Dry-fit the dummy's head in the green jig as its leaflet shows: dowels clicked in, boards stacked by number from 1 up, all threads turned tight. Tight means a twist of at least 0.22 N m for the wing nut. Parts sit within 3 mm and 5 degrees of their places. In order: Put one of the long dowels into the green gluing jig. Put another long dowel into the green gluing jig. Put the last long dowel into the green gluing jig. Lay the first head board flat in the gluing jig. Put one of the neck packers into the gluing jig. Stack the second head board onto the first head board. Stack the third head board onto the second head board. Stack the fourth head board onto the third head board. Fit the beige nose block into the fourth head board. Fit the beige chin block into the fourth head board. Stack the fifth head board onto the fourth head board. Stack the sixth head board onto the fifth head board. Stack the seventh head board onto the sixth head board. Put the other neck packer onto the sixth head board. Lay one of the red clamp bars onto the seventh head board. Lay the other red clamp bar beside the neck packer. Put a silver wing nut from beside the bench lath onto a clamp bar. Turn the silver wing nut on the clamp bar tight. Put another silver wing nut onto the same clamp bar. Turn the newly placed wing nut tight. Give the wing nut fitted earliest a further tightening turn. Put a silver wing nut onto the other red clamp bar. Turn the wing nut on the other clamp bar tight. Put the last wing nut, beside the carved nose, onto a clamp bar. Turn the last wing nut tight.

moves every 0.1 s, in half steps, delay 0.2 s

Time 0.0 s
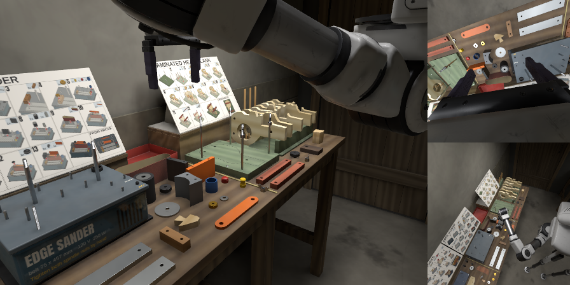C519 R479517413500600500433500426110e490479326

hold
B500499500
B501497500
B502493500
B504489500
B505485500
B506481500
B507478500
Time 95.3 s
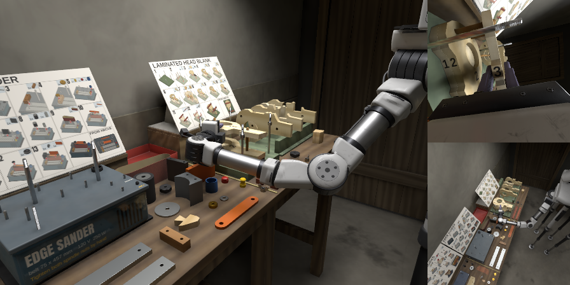C519 R504571506532505595502400505024e569574415

R497522497472500509500
R499522497472500509505
R499522497472500509500
R501522498471500511503
R499520497471500511500
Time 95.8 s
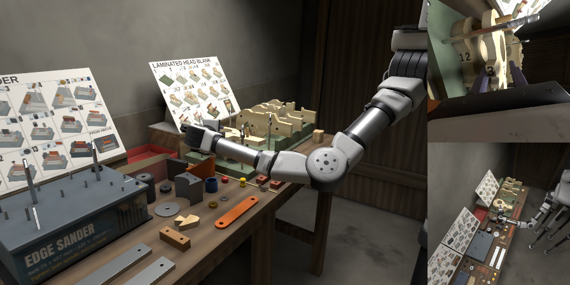C519 R504576505530530590509405529044e566569411

R499518497472500509504
R499518497472500509500
R498512495476500509500
R497502488484500506500
R494490484492500503500
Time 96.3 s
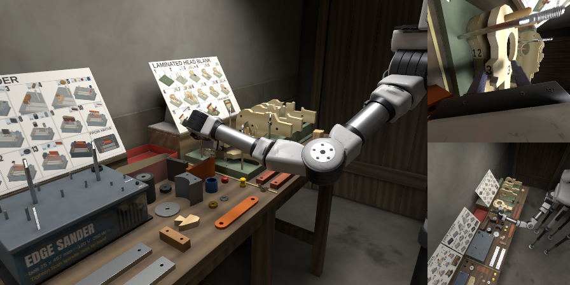C519 R503582505527554580517416552052e562562408

R494486484
R494482484
R494476484
R496466485
R496458485
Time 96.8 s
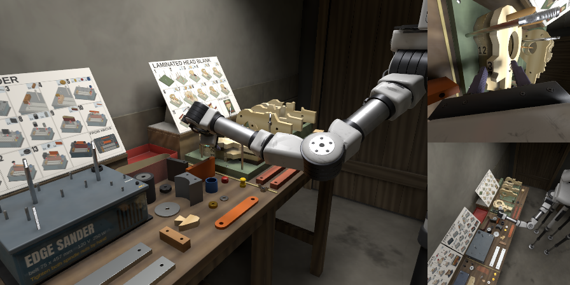C519 R502580502525561575519421558052e561558406

R495462487
hold
hold
hold
hold
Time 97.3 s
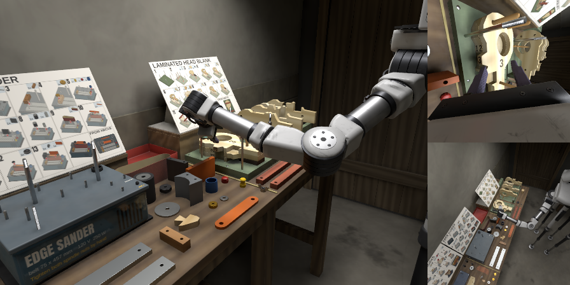C519 R501572498525561575519421558051e560555404

R503474503
R508450510497500501494
R530454536494502508500e492484503
R552476564491502514489
R566490581490502517500
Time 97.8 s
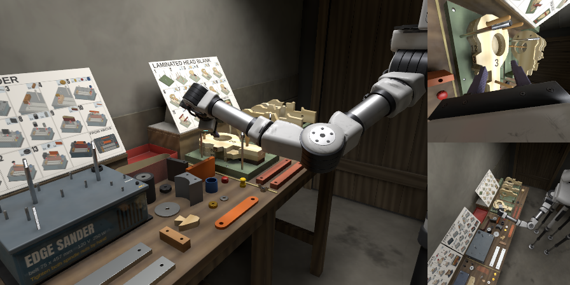C519 R502566500525562574520422559050e559552403

R567492584488500516496
R569490583488502516500
R570490581488502516495
R572490582489502519500
R570488581489502519496
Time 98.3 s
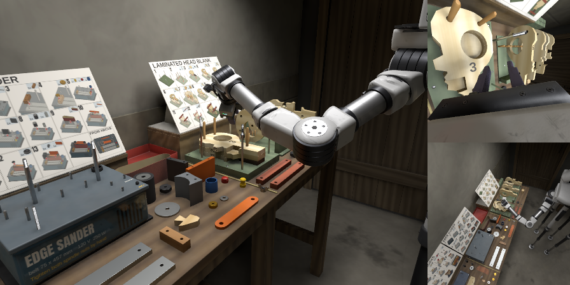C519 R519563520516572567532432566032e556550407

R570488581488502516500e466466555
R569488583488502516500e464464567
R569488583486502516500e465460581
R570488581486504516500e468454584
R570488581486504516500
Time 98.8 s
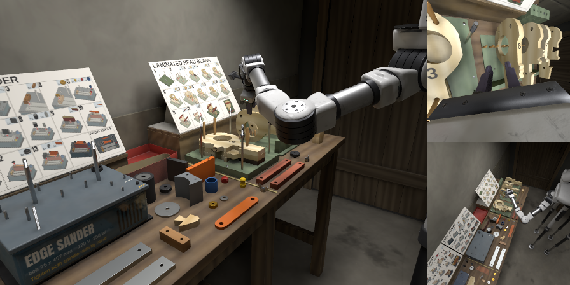C519 R537560541505581559543445572027e548541419

R570488581486504516500
R569488583486502516500
R569492580486502516500
R568494582486504516500
R567498584486504516500
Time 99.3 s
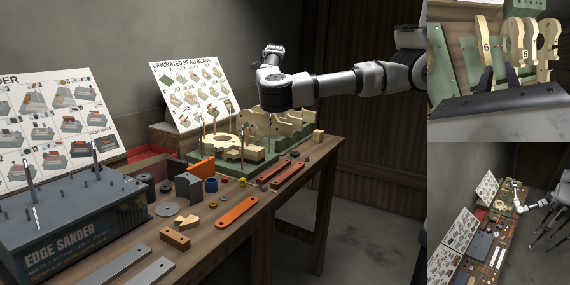C519 R555557562495588548551461577027e541528444

R566502586486504516500
R566506586485504513500
R564506585485504513500
R564508585484504515500
R564508585484504515500
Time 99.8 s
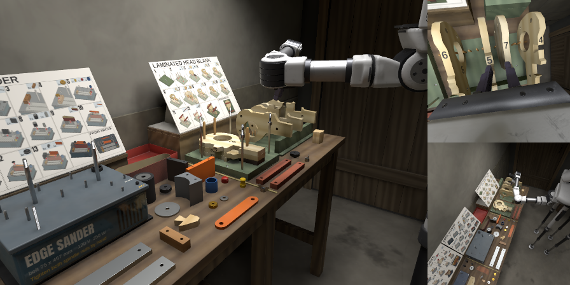C519 R572558583486592536558478579027e546517476

R564508585484504515500
R561508583485504513500
R554512574488504512500
R535524547492504507500
R515534520
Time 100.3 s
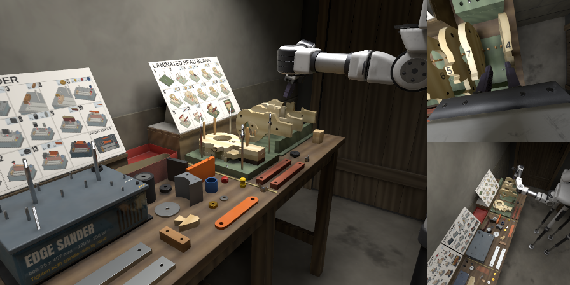C519 R588559605475594524562496578027e565511505

R500528504
hold
hold
hold
hold
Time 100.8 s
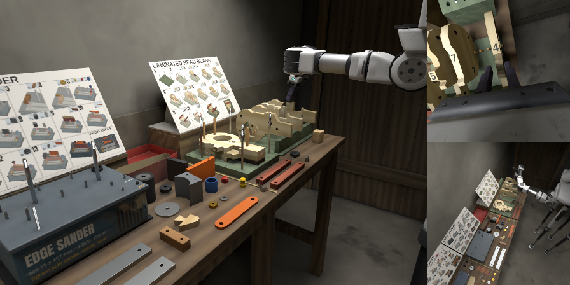C519 R591565609474594522563500578027e572512513

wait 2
E507498
E529490
E561479
E597467
E625457
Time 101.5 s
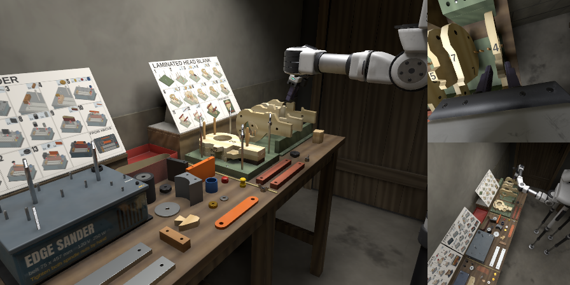C519 R591565609474594522563499578027e572512513

E641451
E642451
E629456
E601465
E565478
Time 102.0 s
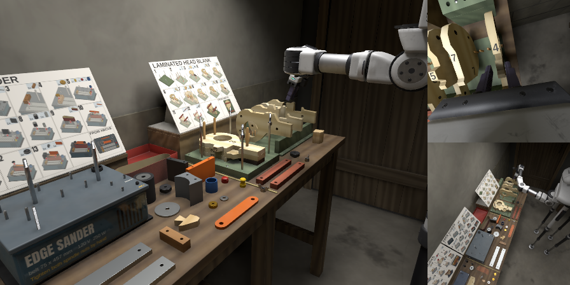C519 R591565609474594522563499578027e572512513

hold
hold
hold
hold
hold
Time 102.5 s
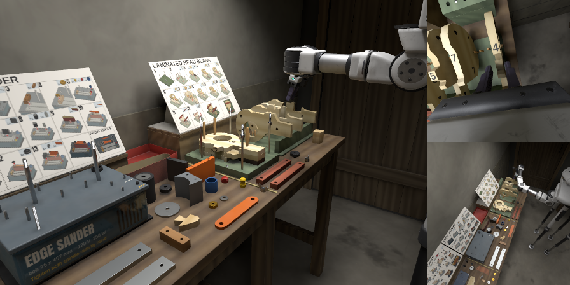C519 R591565609474594522563499578027e572512513

hold
E498500
E485505
E459514
E424526
E391537
E367546
E357549
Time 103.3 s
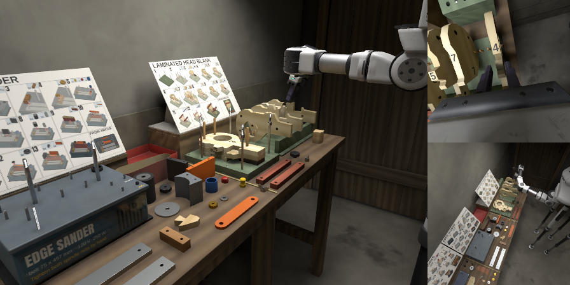C519 R591565609474594522563499578027e572512513

E361548
E381541
E413530
hold
hold
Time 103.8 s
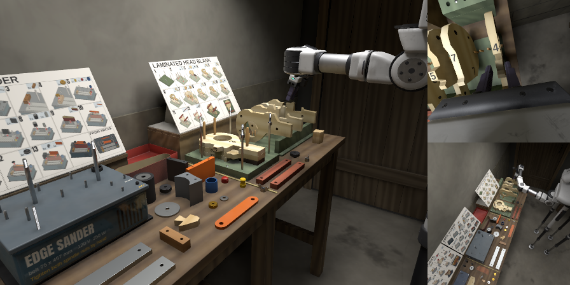C519 R591565609474594522563499578027e572512513

hold
hold
hold
hold
hold
R501524503499498502500
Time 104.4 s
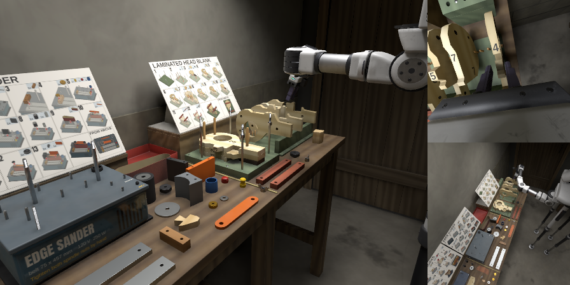C519 R591565609474594522563499578027e572512513

R501548503
R502560501
R500550500
R500530500
R500512500
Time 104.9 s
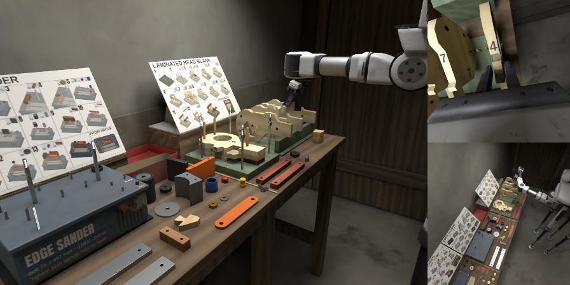C519 R591574610473594521562500578027e573516513

hold
R500500500500500500472
hold
hold
hold
hold
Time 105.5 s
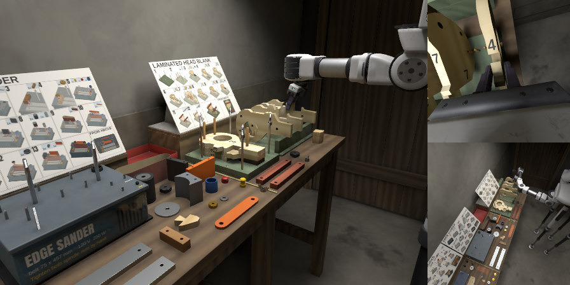C519 R591576610473594522562500578027e573518513

hold
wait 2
R500470500
R499436497
R496408489504500497500
R494400475508500497500
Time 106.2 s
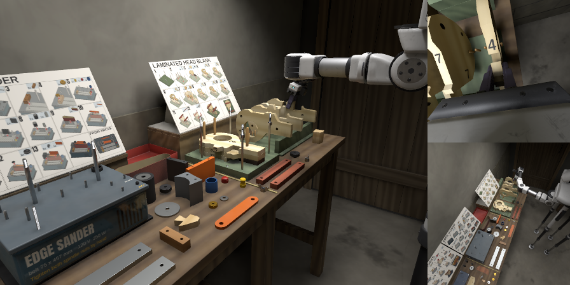C519 R591573610473594521562500578018e573517513

R489402457514498493500e449466449
R485408442517498492500e435476430
R480414433519498491500
R479416431520498490500
R471432429524498487500
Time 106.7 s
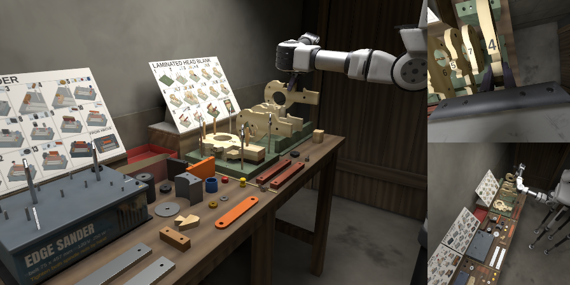C519 R589549600477592531562489578018e563508504

R459448428525498485500
R444472425527498484500
R435486426529498480500
R426496426532498479500
R425500425532500479500
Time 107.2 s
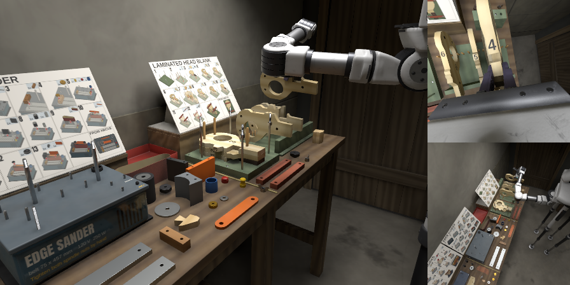C519 R579536582487585550558465574018e547509479

R425502425532500479500
R425500425532498479500
R423500424532498479500
R424500422532500479500
R424500422531502477500e547600400
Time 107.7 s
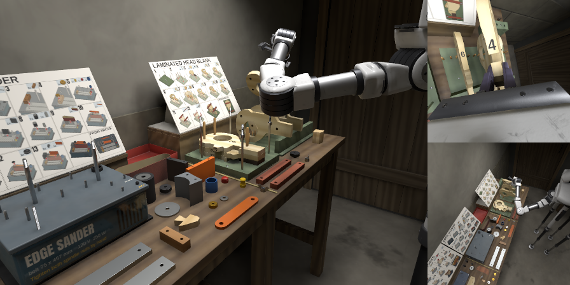C519 R560536563500569572548437561018e541530443

R425500423529504476500e552596421
R423500424529504476500
R424500422529504476500
R424500422529504476500
R424500422527504475500
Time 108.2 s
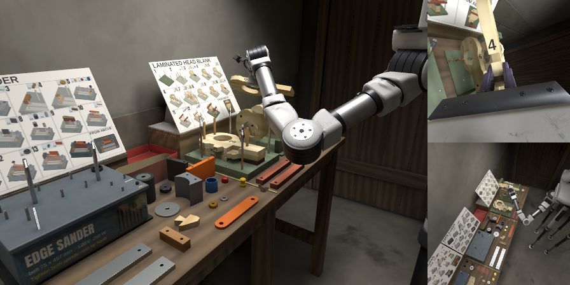C519 R540536543514547587534415540018e553554419

R427508424526504477500
R429518425525504479500
R436536428524506478500
R443550434521506479500
R448562436520506481500
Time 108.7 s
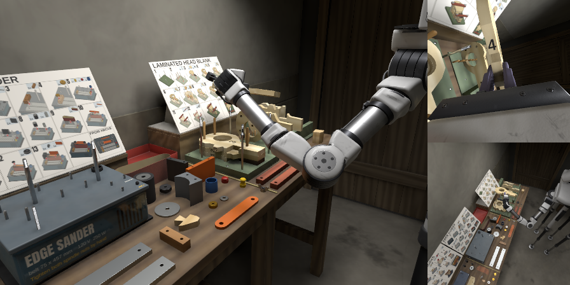C519 R521538523525521595516403517018e564568413

R451568440519506482500
R463568452515506487500
R477564469509504491500
R489558486
R495550496501500498500
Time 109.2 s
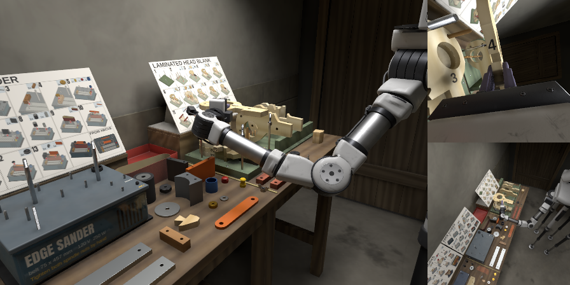C519 R510554508532501595502400501018e570576415

R500530500
hold
R502500501
hold
hold
hold
